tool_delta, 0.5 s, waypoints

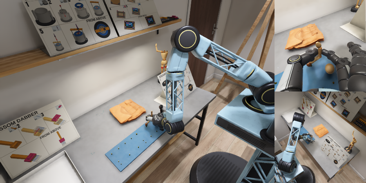R 60 800 837, -39 46 80, 92 23 32, 6, tips 0 -17 175, 30 95 176, 0 12 177, -30 95 176. Base. Camera 880, -3 57 82, 100 6 0

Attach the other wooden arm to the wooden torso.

R672562487491503504494t500511496i500500500m500482492r500500500 B500500500
